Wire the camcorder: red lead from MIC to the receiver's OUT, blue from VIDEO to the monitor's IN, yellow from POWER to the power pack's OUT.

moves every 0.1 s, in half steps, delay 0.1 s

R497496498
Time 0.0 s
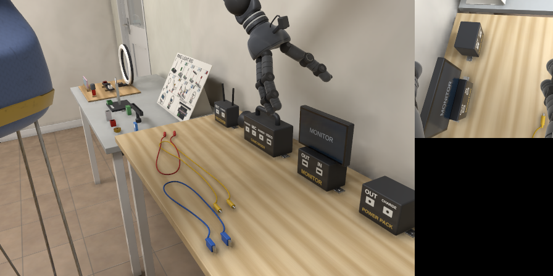C523 R548558461548577458419521446152t500408677i515590678m485590678e548413437

hold
hold
hold
R497498501
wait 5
B501503500
B504510500
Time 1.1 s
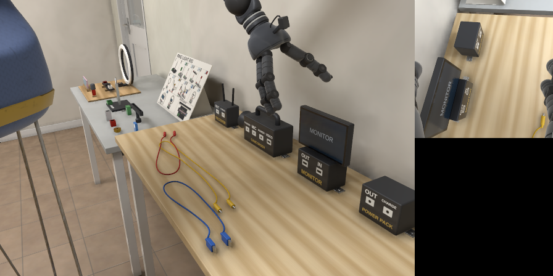C523 R548558461548577458419521446152t500408677i515590678m485590678e547413438

B508520499
B512530498
B515539498
B519548499
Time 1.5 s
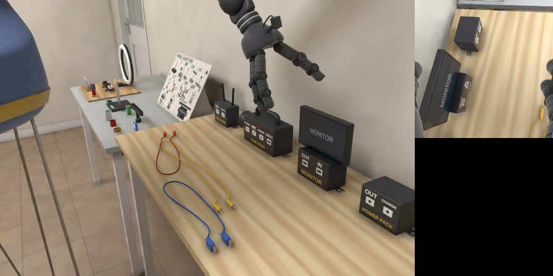C523 R542558469547577458418521446152t500408677i515590678m485590678e539413448

B522554499
B523559498
B524562497
B525562498
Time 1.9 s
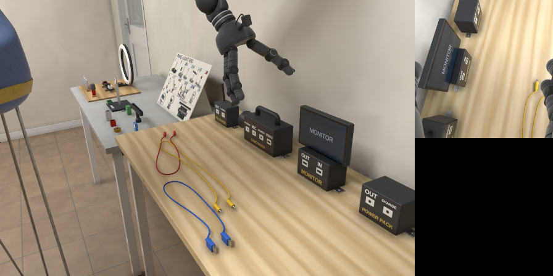C523 R526558488547577457418521447152t500408677i515590678m485590678e523413467

B525563498
B524560498
B522556498
B520550499
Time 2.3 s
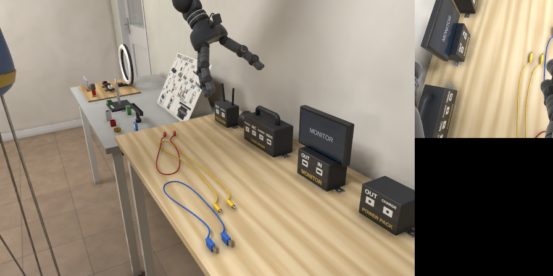C523 R509558509547577457418521447152t500408677i515590678m485590678e506413487

B517543499
B513534499
B510525499
R498496496 B506515500
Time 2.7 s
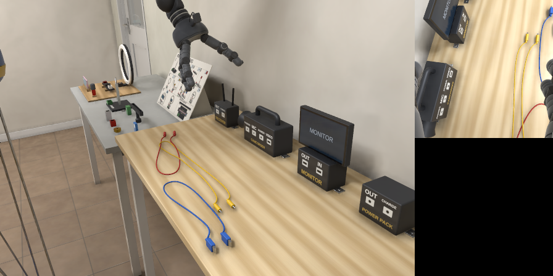C523 R498558523547577457418521447152t500408677i515590678m485590678e496413498

hold
hold
hold
hold
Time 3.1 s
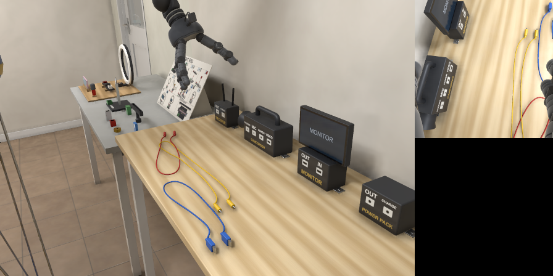C523 R496558524547577457417521447152t500408677i515590678m485590678e495413500

hold
hold
hold
hold
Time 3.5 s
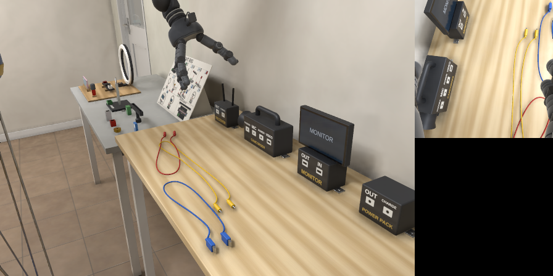C523 R496558525547577457418521447152t500408677i515590678m485590678e495413501

hold
hold
hold
hold
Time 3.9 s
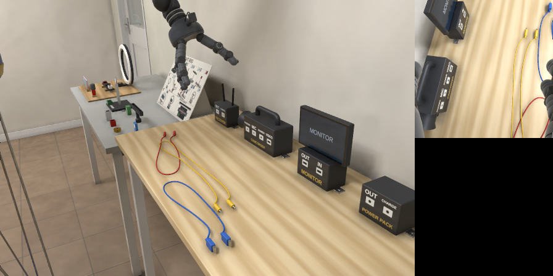C523 R496558524547577457417521447152t500408677i515590678m485590678e495413500

R498496499
R499494497
R501492496
R503492495501502498500
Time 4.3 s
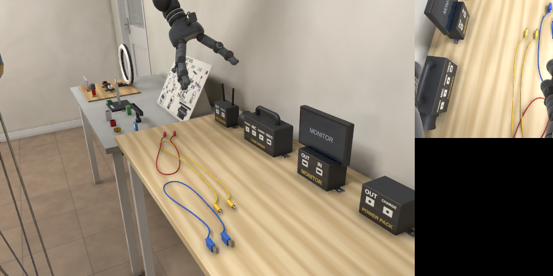C523 R496558524547577457418521447152t500408677i515590678m485590678e495413499

R505492496503502499500
R505490496e503494488
R504488493e502492489
R506488492501502498500e504494486
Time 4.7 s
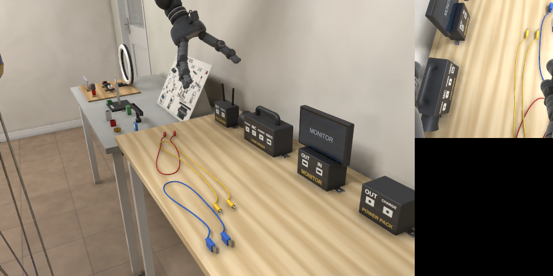C523 R498556523547578458417522448152t500408677i515590678m485590678e495411497

R508488491503504499500e505494482
R511486491e504490479
R511486491503502499500e504488479
R512486489503502499500e505490477
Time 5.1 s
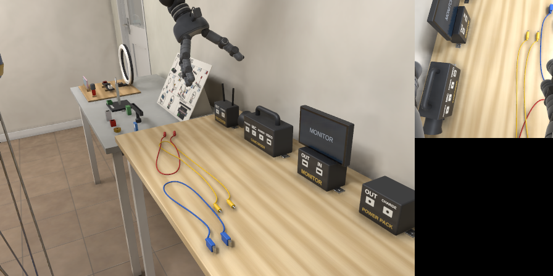C523 R501554522546578458416522450152t500408677i515590678m485590678e496408493

R512482489503504499500e507490476
R512482489503504499500e508490474
R513484487504504501500e506490473
R514482486e507488468
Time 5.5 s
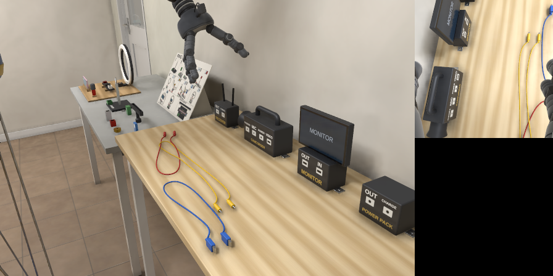C523 R504551519545579459415523453152t500408677i515590678m485590678e497405488

R515480484504504501500e505486467
R515480484506504499500e503484466
R515480484506504499500e504486464
R514480483504504501500e505488463
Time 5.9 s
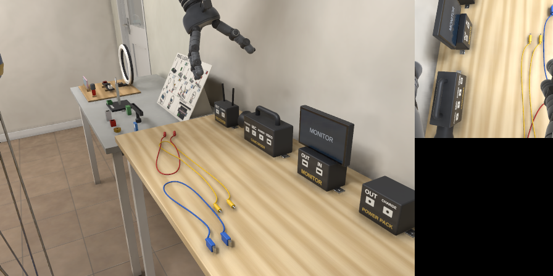C523 R508548516544581460414525456152t500408677i515590678m485590678e497400480

R515480481504504501500e505486463
R515480481504504501500e505486460
R515480481506504502500e505488456
R516480479506506502500e505488453
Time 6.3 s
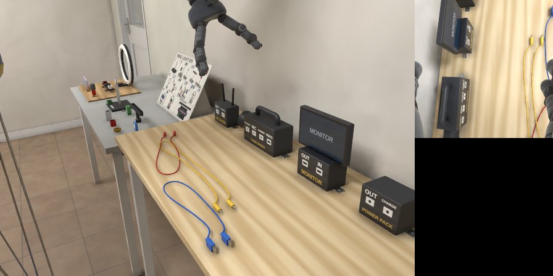C523 R512545512542583462412526460152t500408677i515590678m485590678e497396471

R514482478506506502500e504488454
R514482478507504500500e503490452
R514480478509504501500e503488449
R513482477508506503500e503490449
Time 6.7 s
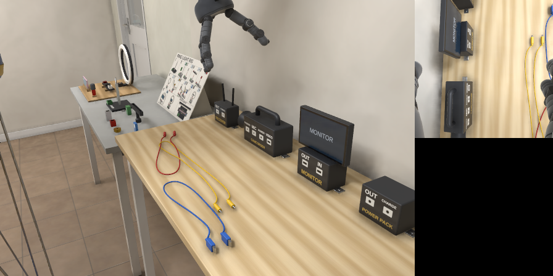C523 R516541508539585465410527464152t500408677i515590678m485590678e497392461

R511482476508506503500e504494447
R510484478508504503500e502496446
R510484478509504501500e502496446
R510486478509504501500e503498445
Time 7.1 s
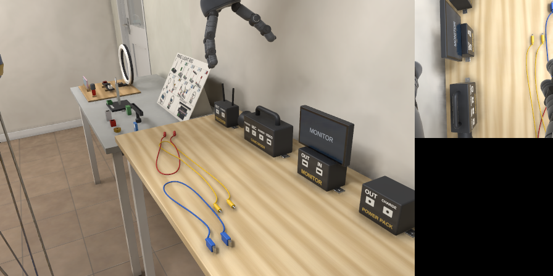C523 R519539503536588469409527469152t500408677i515590678m485590678e497390449

R507486478509504504500e502500442
R506488480511504505500e501502441
R504490479509506504500e501504441
R503492481509506504500e501506441
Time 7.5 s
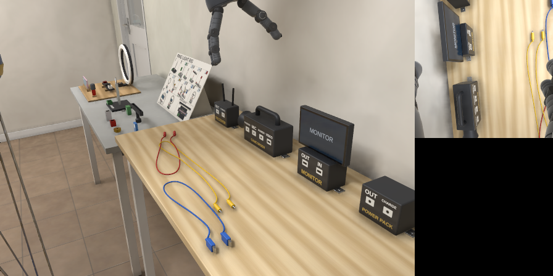C523 R521536499533591475407526474152t500408677i515590678m485590678e497389436

R503492481511504505500e500508438
R500492481511504505500e501508436
R499496483512504503500e500512438
R498498484512504503500e500516438
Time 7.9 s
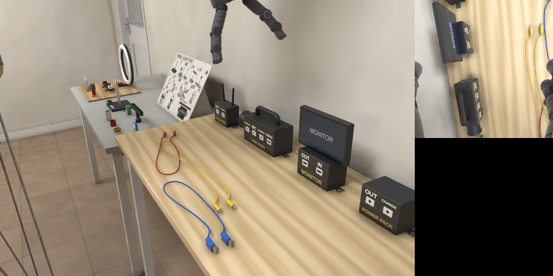C523 R522536495528594481405525480152t500408677i515590678m485590678e496390423

R498498484513504506500e500520435
R498500484513504506500e500522435
R498502484514504504500e500528438
R497504483512506503500e502532439
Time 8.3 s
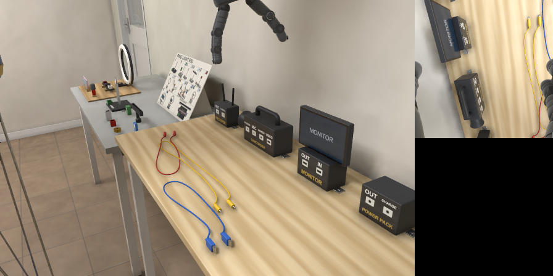C523 R523537492524596490404523485152t500408677i515590678m485590678e495393410

R497508483511508505500e502536442
R498514482511508505500e502540442
R499516480511510505500
R497518479511512505500
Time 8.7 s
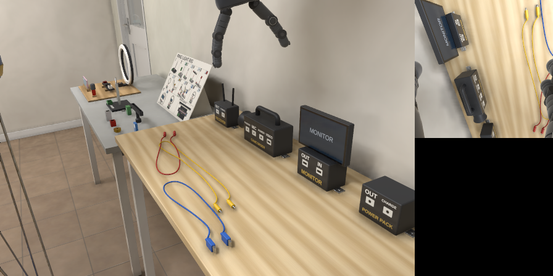C523 R523539489521598497402520492152t500408677i515590678m485590678e495400398

R495522478509512504500e505552446
R495526478509512504500e504554447
R494532480508512506500e505556453
R492534483508512506500e505562456
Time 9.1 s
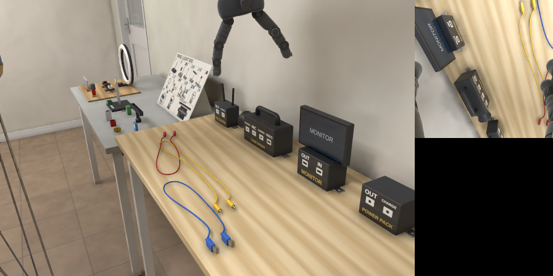C523 R523545484517599503401516503152t500408677i515590678m485590678e495410386

R488536485506514506500e508564459
R486538488506514506500e508568462
R484542492507512507500e506566466
R482542498507510507500e505566470
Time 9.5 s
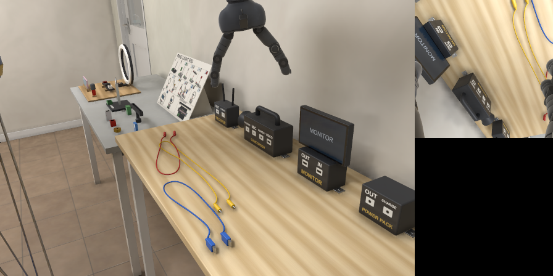C523 R521554482512599507401511513152t500408677i515590678m485590678e497423378

R479542503506510506500e509568479
R476542508506510506500e508566481
R475542512507508507500e507568486
R472544517507508507500e508566488
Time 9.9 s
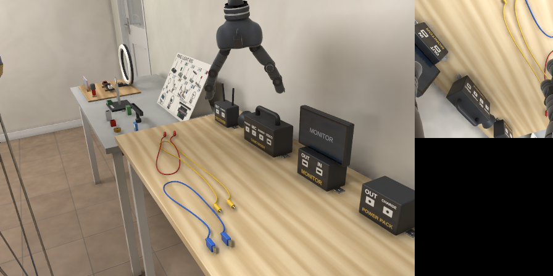C523 R516564483507599511402505521152t500408677i515590678m485590678e498438374

R468542522506508509500e509564497
R465542525504506508500e511566502
R465540527506504506500e508564506
R464538533506504506500e509558511
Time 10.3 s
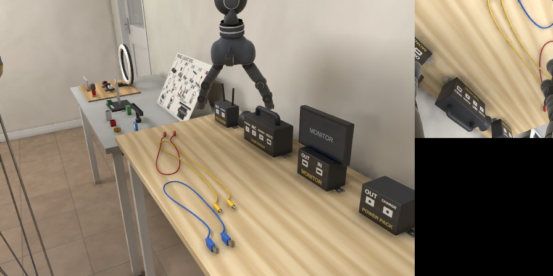C523 R510573488502599515403498525152t500408677i515590678m485590678e500452374

R461538537504504508500e513558513
R460534538504502508500e512554518
R460532543506502506500
R457532543504500508500
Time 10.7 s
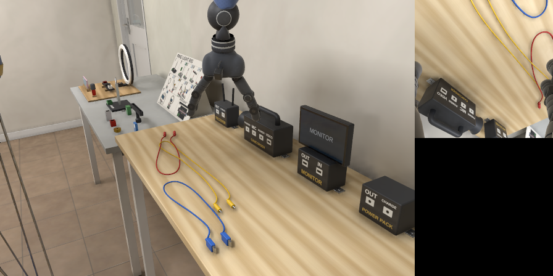C523 R503582496497598518404492527152t500408677i515590678m485590678e503465379

R458528546504500508500e513550528
R458526549504500505500e512546532
R453526557504500505500e516544542
R451524556504498505500
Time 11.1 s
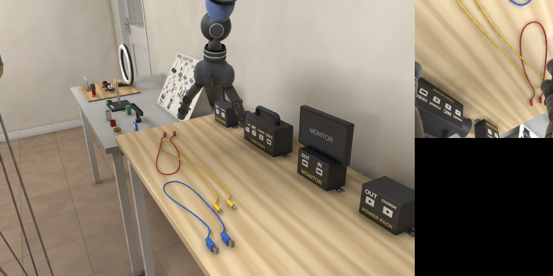C523 R494588506492597521405486527152t500408677i515590678m485590678e506476386

R455520554504496505500
R454518551502496504500e512538544
R457514551502496504500e512528547
R458510553e513524549
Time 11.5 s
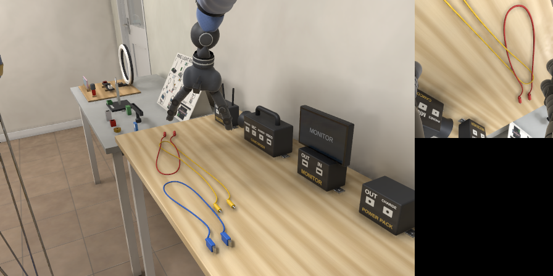C523 R485593518488597523405482525152t500408677i515590678m485590678e508484396

R457510551502496501500e511526548
R457506551502494501500e511522548
R458504549502494501500e511516548
R461502548502496501500e510512550
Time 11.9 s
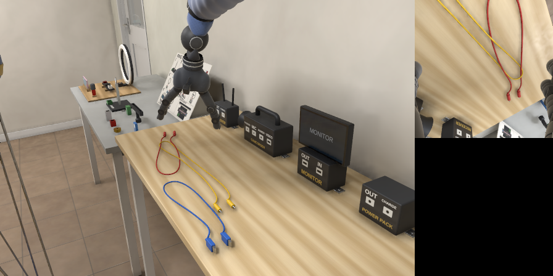C523 R476596529486596523404481521152t500408677i515590678m485590678e511489408

R462502547501496498500e509512552
R462500547501494498500e509510556
R463498545501492498500e508506553
R464496543501494498500e508500553
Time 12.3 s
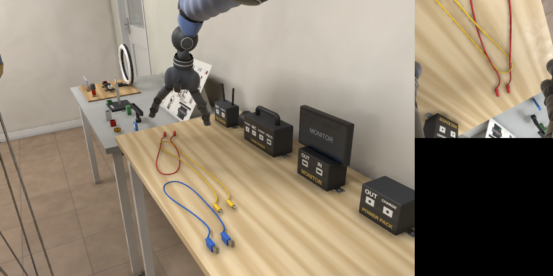C523 R469597540485596523403481517152t500408677i515590678m485590678e513491420

R465496542501494498500e507498550
R469496540499494497500e506500552
R471494536501494496500e505496551
R473492537501494496500e504490555
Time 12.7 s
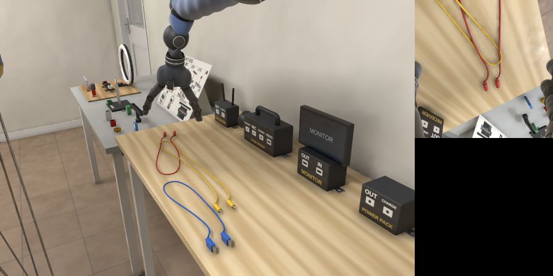C523 R462596548486596523402483512152t500408677i515590678m485590678e515491433

R474492536501494496500e504488553
R475492534499494494500e504488553
R477490531499494494500e504488545
R479490529499494494500e503486543
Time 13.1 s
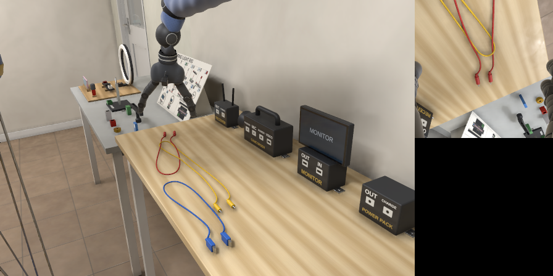C523 R457595556488597522401486508152t500408677i515590678m485590678e515488445

R482490527499494494500e501482546
R485488526500494493500e501480542
R483488525500496493500e500478543
R485488523500496493500e500478540
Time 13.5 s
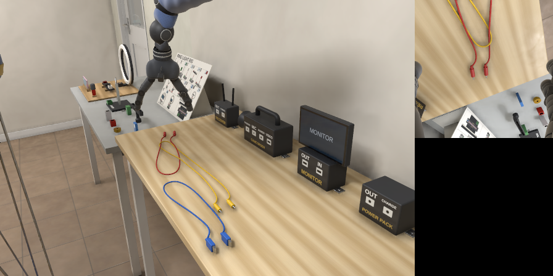C523 R454594562492597522400491504152t500408677i515590678m485590678e515484455

R487488523500496493500e498480539
R491488521500496493500e497478537
R490488519499494494500e497476537
R492488519499496494500e497478534
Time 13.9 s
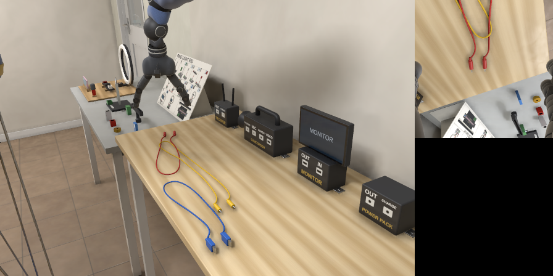C523 R453592567496598521400496501152t500408677i515590678m485590678e515479464

R493488517500496493500e496480531
R495488516500496493500e496482528
R495488516500496493500e496480528
R496488514500498493500e497476527
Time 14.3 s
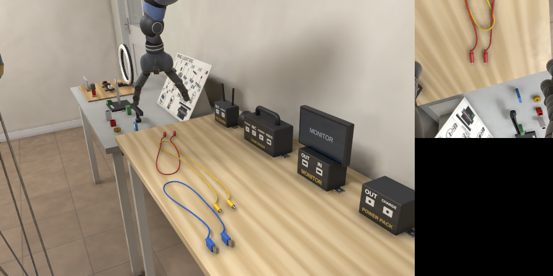C523 R452590571500598521400500498152t500408677i515590678m485590678e514474471

R498488513500498493500e496478524
R498488513500496493500e495484523
R498488511499496494500e497480519
R499490509499498494500e498480518
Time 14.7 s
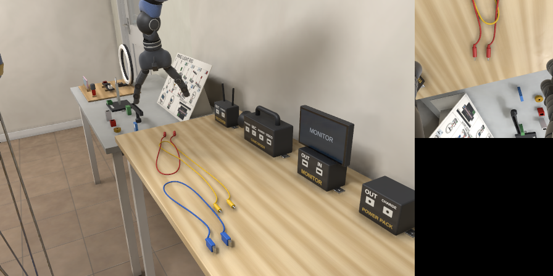C523 R452588574504598521400505495152t500408677i515590678m485590678e513469477

R501488510500498493500e498482518
R499490509e497484515
R499490509501500496500e497488512
R500490507501500496500e498486511
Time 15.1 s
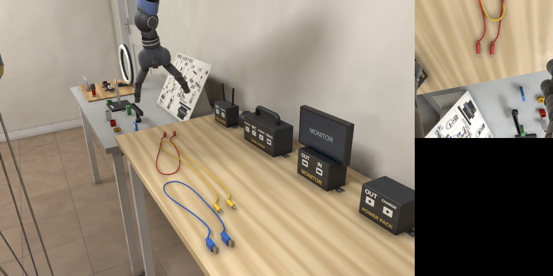C523 R453586576507598521401509494152t500408677i515590678m485590678e512465481

R499492504499498494500e497492512
R498488506e498488511
R498492506499498497500e499490509
R499494504e501492506
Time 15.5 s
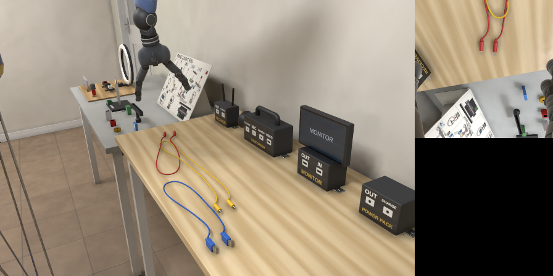C523 R453585577510597521401511493152t500408677i515590678m485590678e511462484

R499494502499500497500
R499494502501500496500
R499494502
hold
